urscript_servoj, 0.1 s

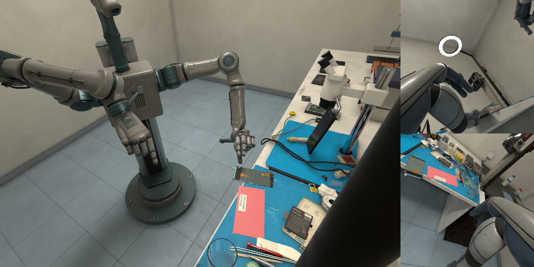R joints 146 26 56 103 93 62 -147, 534 0 155, 0 0 -100, 95 31 0, 65, tips 15 -10 122, 16 103 119, 6 37 87, -9 31 79, -18 32 71. L joints 129 65 2 102 -115 96 -25, 570 319 26, 88 -44 -18, -17 7 -98, 33, tips 15 -21 121, 23 -69 122, 6 -69 122, -9 -31 77, -19 -32 69. Torso joints 566. Camera 1022 19 582, -74 24 -63, 37 93 -7
servoj([2.5462, 0.4618, 0.9734, 1.7896, 1.6160, 1.0779, -2.5663]) # right
rq_move(77) # right
set_thumb([0.015, -0.010, 0.122]) # right
set_index([0.016, 0.103, 0.119]) # right
set_middle([0.006, 0.037, 0.087]) # right
set_ring([-0.009, 0.031, 0.079]) # right
set_little([-0.018, 0.032, 0.071]) # right
servoj([2.2442, 1.1263, 0.0373, 1.7848, -2.0006, 1.6669, -0.4278]) # left
rq_move(164) # left
set_thumb([0.015, -0.021, 0.121]) # left
set_index([0.023, -0.069, 0.122]) # left
set_middle([0.006, -0.069, 0.122]) # left
set_ring([-0.009, -0.031, 0.077]) # left
set_little([-0.019, -0.032, 0.069]) # left
set_torso([0.566])

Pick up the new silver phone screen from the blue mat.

servoj([2.5466, 0.4631, 0.9735, 1.7909, 1.6161, 1.0779, -2.5661]) # right
rq_move(76) # right
set_index([0.017, 0.103, 0.119]) # right
servoj([1.9873, 1.0940, 0.2248, 1.6441, -2.1118, 1.8398, -0.4536]) # left
rq_move(154) # left
set_thumb([0.015, -0.020, 0.122]) # left
set_index([0.023, -0.071, 0.123]) # left
set_middle([0.006, -0.071, 0.123]) # left
set_ring([-0.009, -0.031, 0.078]) # left
set_little([-0.018, -0.032, 0.071]) # left
